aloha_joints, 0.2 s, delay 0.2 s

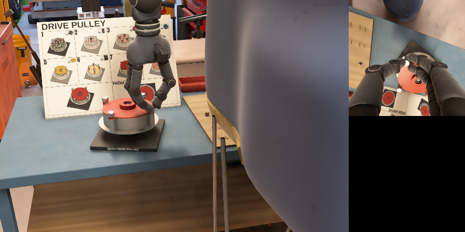R joints 98 0 -111 111 -68 0 100, 537 177 120, 0 0 -100, -16 99 0, 5, tips 0 -15 177, 15 13 178, -15 13 178. Torso joints 851. Camera -428 410 534, 87 -26 -42, -30 -95 -2
[1.711, 0.007, -1.938, 1.946, -1.186, 0.000, 1.751, 0.03, 0.000, -0.015, 0.177, 0.015, 0.013, 0.178, -0.015, 0.013, 0.178, 0.851]

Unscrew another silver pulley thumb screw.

[1.646, 0.022, -1.872, 1.927, -1.269, -0.031, 2.515, 0.04, 0.000, -0.015, 0.176, 0.015, 0.013, 0.178, -0.015, 0.013, 0.178, 0.852]
